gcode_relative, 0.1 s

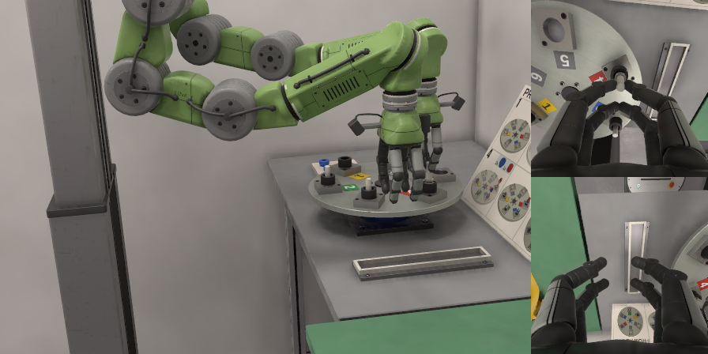R 475 -284 182, 0 0 -100, -1 100 0, 34, tips 19 -25 146, 18 25 146, -18 24 147, -18 -25 147. L 578 -82 158, -1 0 -100, 6 -100 0, 7, tips 18 13 147, 18 -10 147, -18 -6 146, -18 6 146. Base. Camera 111 -1532 645, 9 94 -31, 99 -12 -6

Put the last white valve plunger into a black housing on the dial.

T2 G91 G1 X-0.2 Y-0.2 Z-6.5 A0.0 B0.0 C0.0 S0.0
